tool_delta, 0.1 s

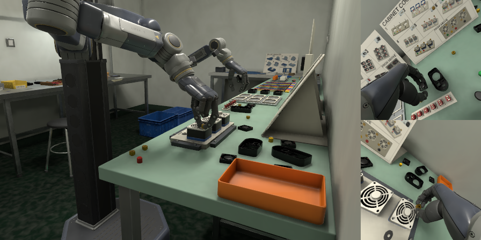R 68 196 697, 0 100 0, 86 0 -51, 7, tips 15 36 124, 23 58 126, 6 57 125, -10 43 56, -22 42 51. L 275 168 1210, 1 100 0, -88 0 47, 23, tips 15 -28 124, 24 -66 126, 6 -66 126, -10 -40 66, -21 -39 59. Base. Camera 267, 0 26 97, 100 0 0

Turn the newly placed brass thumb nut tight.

R501500501500500546493t502512496i499493498m500496498r500499500l500500500 L500500500500500500499t501499500i500500500m500500500r500500500l500500500 B500500500
